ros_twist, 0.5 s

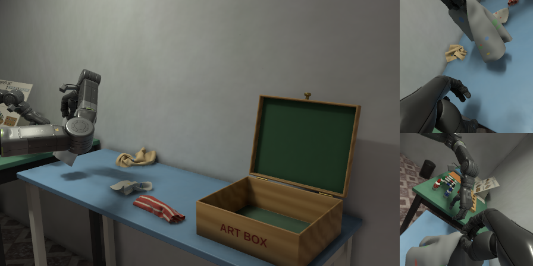R 541 -33 250, 1 21 -98, 3 98 21, 0, tips 18 47 121, 23 59 125, 6 57 124, -10 43 56, -22 42 51. L 522 171 122, 0 0 -100, -70 71 0, 43, tips 15 -18 124, 24 -76 125, 6 -76 126, -10 -40 66, -21 -39 59. Base. Camera -429 -1535 615, 75 62 -25, 64 -77 -1

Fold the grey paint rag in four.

right_twist: {linear: {x: 0.007, y: 0.004, z: 0.075}, angular: {x: 0.00, y: 0.00, z: 0.00}}
right_gripper: {position: 0.000}
right_thumb: {thumb_x: 0.000, thumb_y: 0.000, thumb_z: 0.000}
right_index: {index_x: 0.000, index_y: 0.000, index_z: 0.000}
right_middle: {middle_x: 0.000, middle_y: 0.000, middle_z: 0.000}
right_ring: {ring_x: 0.000, ring_y: 0.000, ring_z: 0.000}
right_little: {little_x: 0.000, little_y: 0.000, little_z: 0.000}
left_twist: {linear: {x: 0.000, y: 0.000, z: 0.000}, angular: {x: 0.00, y: 0.00, z: 0.00}}
left_gripper: {position: 0.043}
left_thumb: {thumb_x: 0.000, thumb_y: 0.000, thumb_z: 0.000}
left_index: {index_x: 0.000, index_y: 0.000, index_z: 0.000}
left_middle: {middle_x: 0.000, middle_y: 0.000, middle_z: 0.000}
left_ring: {ring_x: 0.000, ring_y: 0.000, ring_z: 0.000}
left_little: {little_x: 0.000, little_y: 0.000, little_z: 0.000}
cmd_vel: {linear: {x: 0.000, y: 0.000}, angular: {z: 0.000}}
